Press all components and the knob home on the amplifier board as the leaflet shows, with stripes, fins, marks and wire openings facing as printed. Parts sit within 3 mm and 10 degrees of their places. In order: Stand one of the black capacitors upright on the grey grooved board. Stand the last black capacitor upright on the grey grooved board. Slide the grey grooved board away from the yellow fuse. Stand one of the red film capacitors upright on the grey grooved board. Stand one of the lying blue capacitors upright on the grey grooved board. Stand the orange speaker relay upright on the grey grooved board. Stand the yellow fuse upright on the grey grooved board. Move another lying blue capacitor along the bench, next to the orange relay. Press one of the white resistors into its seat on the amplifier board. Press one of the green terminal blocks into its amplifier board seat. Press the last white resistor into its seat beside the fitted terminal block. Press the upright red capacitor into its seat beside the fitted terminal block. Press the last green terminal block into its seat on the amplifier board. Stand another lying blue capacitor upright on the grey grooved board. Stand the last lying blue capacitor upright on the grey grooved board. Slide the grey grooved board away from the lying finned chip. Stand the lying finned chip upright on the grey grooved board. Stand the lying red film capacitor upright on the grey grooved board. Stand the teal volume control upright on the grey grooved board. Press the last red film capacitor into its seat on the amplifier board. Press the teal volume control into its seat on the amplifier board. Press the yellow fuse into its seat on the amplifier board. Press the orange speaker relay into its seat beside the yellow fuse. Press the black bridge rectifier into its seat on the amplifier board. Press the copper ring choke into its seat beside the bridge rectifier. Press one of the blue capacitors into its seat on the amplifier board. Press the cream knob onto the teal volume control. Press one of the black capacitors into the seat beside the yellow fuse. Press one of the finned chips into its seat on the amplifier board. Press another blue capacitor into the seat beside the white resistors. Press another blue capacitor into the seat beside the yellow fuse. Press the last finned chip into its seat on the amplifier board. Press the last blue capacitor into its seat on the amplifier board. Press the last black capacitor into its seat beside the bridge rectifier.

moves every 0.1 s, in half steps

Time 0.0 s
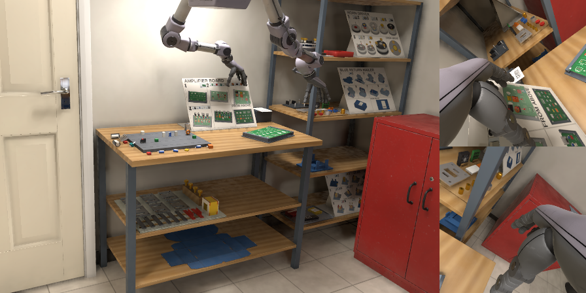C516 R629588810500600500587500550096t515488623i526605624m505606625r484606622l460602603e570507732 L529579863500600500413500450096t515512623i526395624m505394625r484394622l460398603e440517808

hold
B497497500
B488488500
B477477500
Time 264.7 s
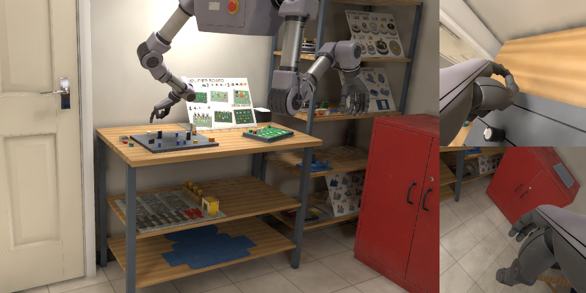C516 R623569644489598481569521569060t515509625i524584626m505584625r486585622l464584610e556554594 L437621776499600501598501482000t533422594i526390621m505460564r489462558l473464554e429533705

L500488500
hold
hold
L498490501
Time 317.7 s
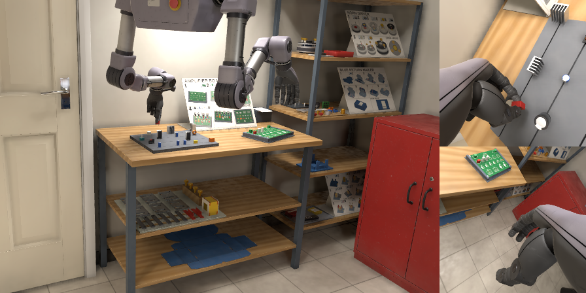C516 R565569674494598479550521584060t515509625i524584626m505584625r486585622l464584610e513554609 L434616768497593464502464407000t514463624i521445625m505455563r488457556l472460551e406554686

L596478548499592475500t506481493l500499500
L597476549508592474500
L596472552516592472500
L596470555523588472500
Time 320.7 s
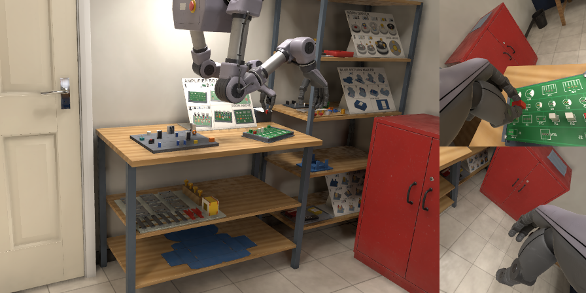C516 R592569668485598485585521549060t515509625i524584626m505584625r486585622l464584610e513554636 L571604816504600501403504525000t515463624i521445625m505455563r488457556l472459551e486549772

hold
hold
hold
hold
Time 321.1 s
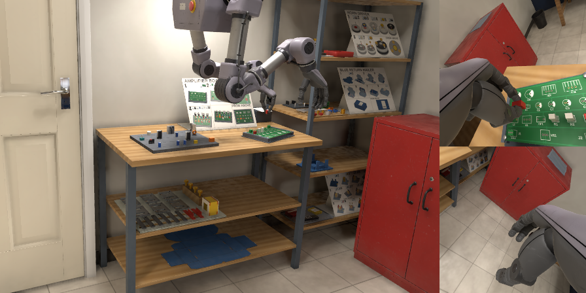C516 R591569667485598485585521549060t515509625i524584626m505584625r486585622l464584610e513554636 L571605815504600500403504525000t515463624i521445625m505455563r488457556l472459551e485550772

hold
L500516500
L500532500
L502544499
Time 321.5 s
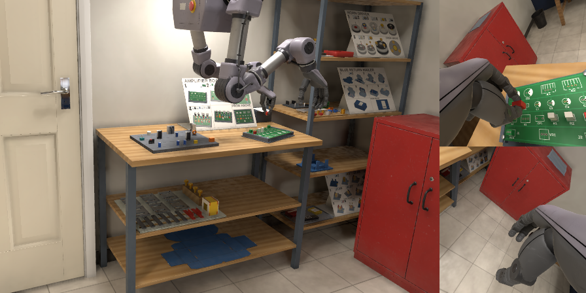C516 R591569667485598485585521549060t515509625i524584626m505584625r486585622l464584610e513554636 L571608816504600500403504525000t515463624i521445625m505455563r488457556l472459551e486549772

L502550499
L500544500
L500530500
L500514500
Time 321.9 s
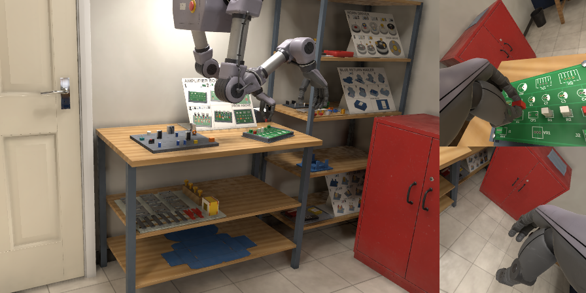C516 R591569667485598485585521549060t515509625i524584626m505584625r486585622l464584610e513554636 L571617816504600500403504525000t515463624i521445625m505455563r488457556l472459551e488549772

hold
hold
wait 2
L497502499
hold
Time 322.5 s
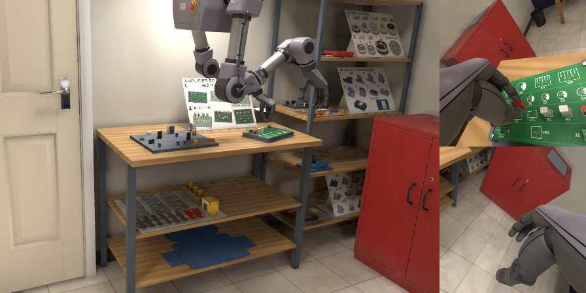C516 R591569667485598485585521549060t515509625i524584626m505584625r486585622l464584610e513554636 L571617816505600500403504525000t515463624i521445625m505455563r488457556l472459551e488549772

hold
hold
L501508502497506499500
L500518504493510497500
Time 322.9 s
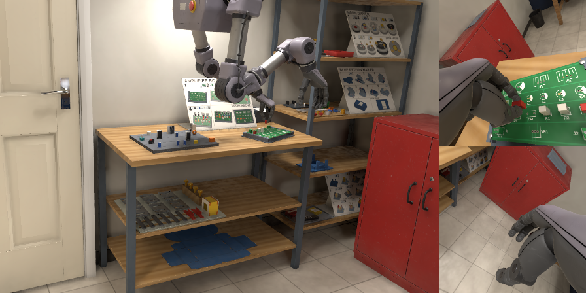C516 R591569667485598485585521549060t515509625i524584626m505584625r486585622l464584610e513554636 L571619815505600499404505528000t515463624i521445625m505455563r488457556l472459551e489548772

L500526504
L499532503
L499532498
L500524500
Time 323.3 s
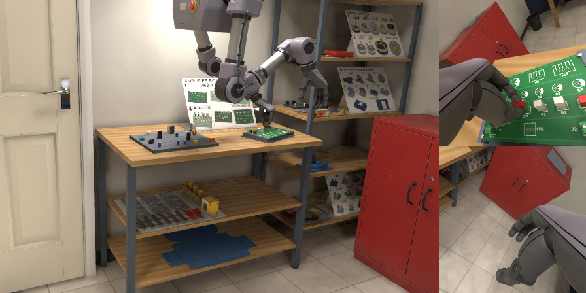C516 R591569667485598485585521549060t515509625i524584626m505584625r486585622l464584610e513554636 L571625816506600497405507529000t515463624i521445625m505455563r488457556l472459551e492546775

L501518502
L500512500
L500506500
L500504500
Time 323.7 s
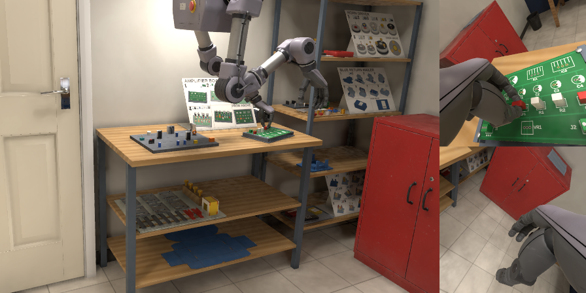C516 R591569667485598485585521549060t515509625i524584626m505584625r486585622l464584610e513554636 L571627816506600497405506529000t515463624i521445625m505455563r488457556l472459551e494546776

L500504500
L500504500
L497506499
L496508498
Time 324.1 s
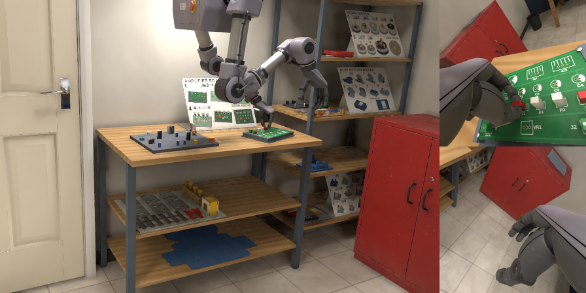C516 R591569667485598485585521549060t515509625i524584626m505584625r486585622l464584610e513554636 L571628816506600497405507529000t515463624i521445625m505455563r488457556l472459551e494545776

L496510498
L495510499
hold
hold
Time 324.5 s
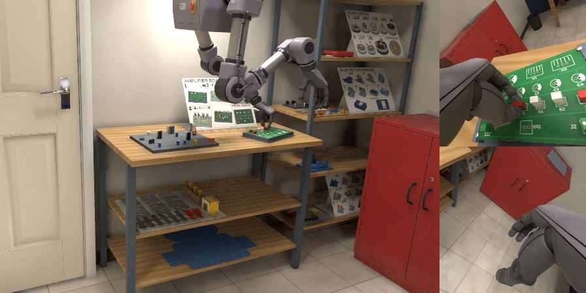C516 R591569668485598485585521549060t515509625i524584626m505584625r486585622l464584610e513554636 L571628816506600497405507529000t515463624i521445625m505455563r488457556l472459551e494545776

hold
L496506498
L497506499
hold
L495508499
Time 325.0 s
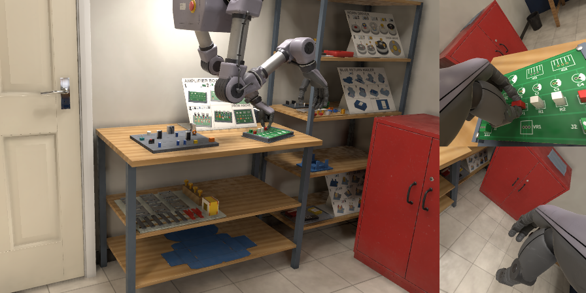C516 R591569668485598485585521549060t515509625i524584626m505584625r486585622l464584610e513554636 L571628816506600497405507529000t515463624i521445625m505455563r488457556l472459551e495545776

L493510497
L493512497
L493510497
hold
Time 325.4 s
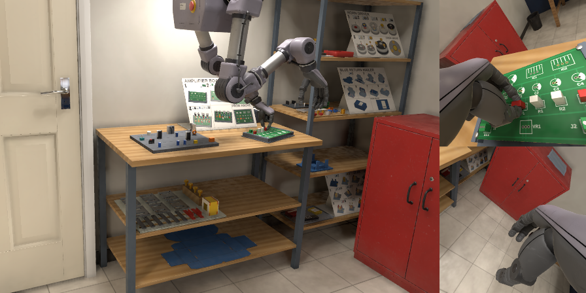C516 R591569668485598485585521549060t515509625i524584626m505584625r486585622l464584610e513554636 L571628816506600497405507529000t515463624i521445625m505455563r488457556l472459551e495545776

hold
Lt506478491i498522489
L493510497t506477491
L492512495i498523489
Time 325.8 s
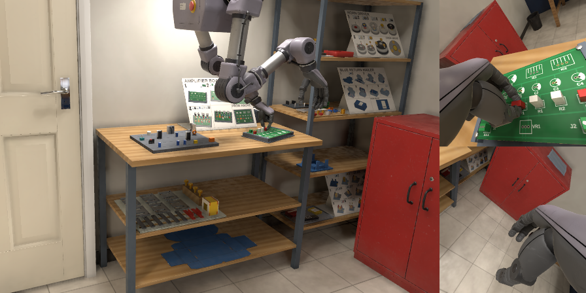C516 R591569668485598485585521549060t515509625i524584626m505584625r486585622l464584610e513554636 L571629816507600498405507529000t515463624i521445625m505455563r488457556l472459551e495545776

L492514495
L490518494
L492516495
hold
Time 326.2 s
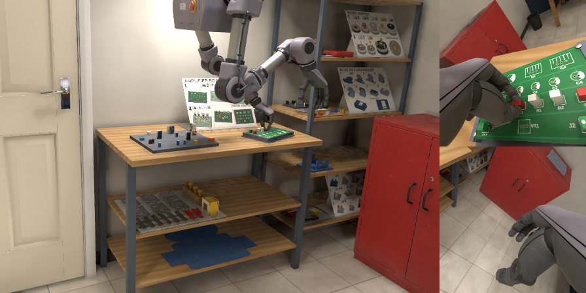C516 R591569668485598485585521549060t515509625i524584626m505584625r486585622l464584610e513554636 L571630816507600498405507529000t514462623i521444626m505455563r488457556l472459551e495545776

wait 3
L493506497
L497500499t505484494i499518492
L500498500t502494498i500507497
Lt500501500i500500499
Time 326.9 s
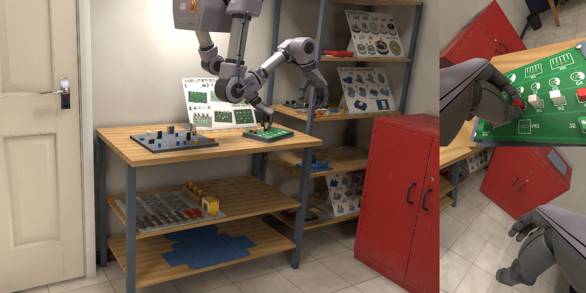C516 R591569667485598485585521549060t515509625i524584626m505584625r486585622l464584610e513554636 L571629816506600497405507529000t514462624i521444626m505455563r488457556l472459551e495545777

Li500499500
hold
Lt500501500i500499500
Lt500503500i500498500
Lt500504500i500497500
Li500497500m500500501
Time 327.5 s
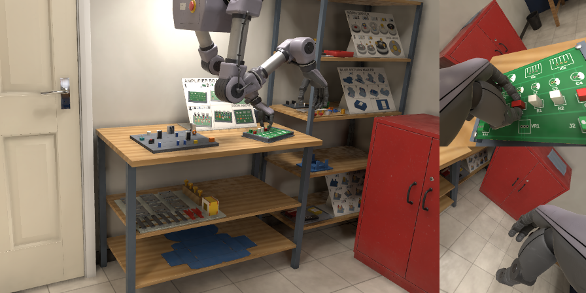C516 R591569667485598485585521549060t515509625i524584626m505584625r486585622l464584610e513554636 L571629816506600497405506529004t514466624i522440626m505455563r488457556l472459551e495545776

Lt501502500m500501505r500502505l500502504
Lm500500506r500501505l500501504
Lm500500506r500501505l500501504
Lm500500505r500501505l500501504
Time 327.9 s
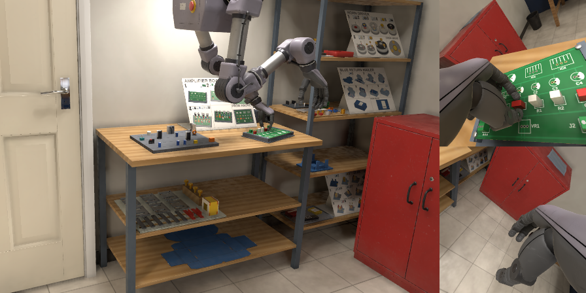C516 R591569667485598485585521549060t515509625i524584626m505584625r486585622l464584610e513554636 L571629816506600497405506529006t515468624i522438626m505455569r488459561l473461555e495545776

Lm500501505r500501505l500501504
Lt500501501l500501503
Lt500503501i500498500
L500492500t500506501i500495500
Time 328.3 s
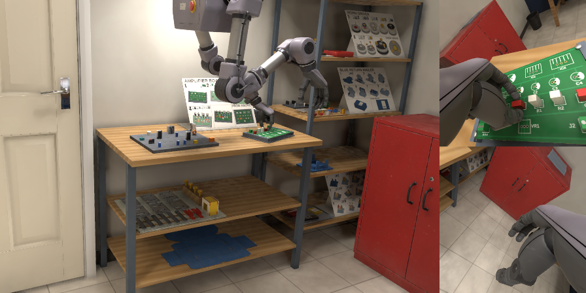C516 R591569667485598485585521549060t515509625i524584626m505584625r486585622l464584610e513554636 L571629816506600497405506529007t515469624i522438626m505456574r489460566l473462559e495545776

L500484500t500505500
L498472501
L498462501
L500456500
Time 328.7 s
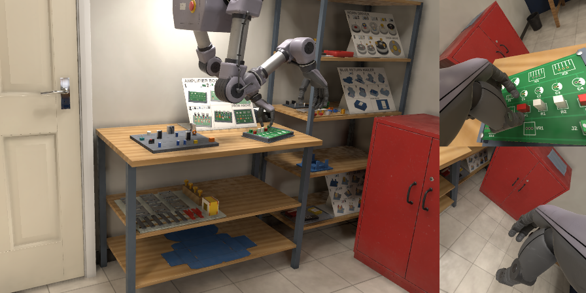C516 R591569667485598485585521549060t515509625i524584626m505584625r486585622l464584610e513554636 L571624816506600498405506529014t515474625i522433626m505456574r489460566l473462559e492547775

L497456499
L484456496503506501500
L464462491505512504500
L443486483507518508500
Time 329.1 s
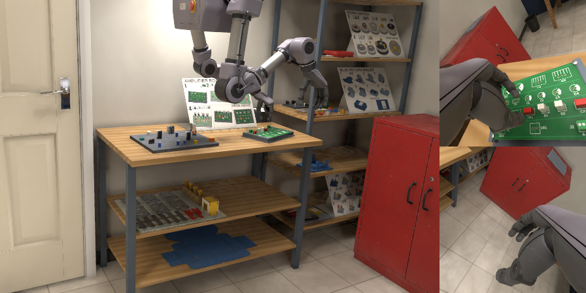C516 R591569667485598485585521549060t515509625i524584626m505584625r486585622l464584610e513554636 L567615815505600499406505533014t515474625i522433626m505456574r489460566l473462559e485549773

L427512478510524508500
L407532474512530509500
L391538469513536511500
L373540462513544513500
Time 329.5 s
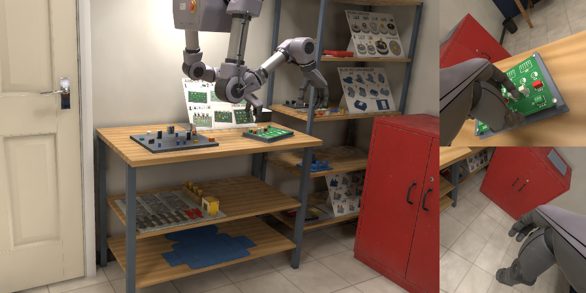C516 R591569667485598485585521549060t515509625i524584626m505584625r486585622l464584610e513554636 L548619810499600508415495552014t515474625i522433626m505456574r489460566l473462559e471552769

L364536455513550513500
L359530451510554513500
L357522448507554512500
L359512447504556511500
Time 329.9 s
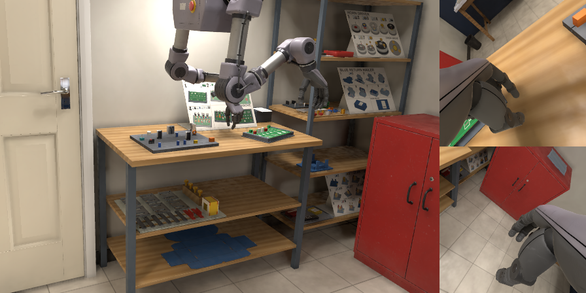C516 R591569667485598485585521549060t515509625i524584626m505584625r486585622l464584610e513554636 L519625799495598517440483578014t515474625i522433626m505456574r489460566l473462559e450552763

L358504445502558511500
L359496442499560510500
L362488440496562509500
L366478435492562510500
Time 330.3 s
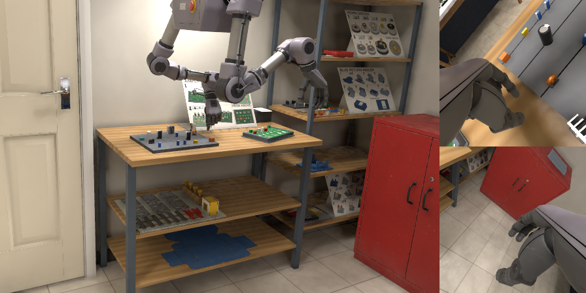C516 R591569667485598485585521549060t515509625i524584626m505584625r486585622l464584610e513554636 L491624787497598520480480596014t515474625i522433626m505456574r489460566l473462559e430545758

L365468434489564509500
L379462437485560506500
L387458439482558506500
L408460448481548504500
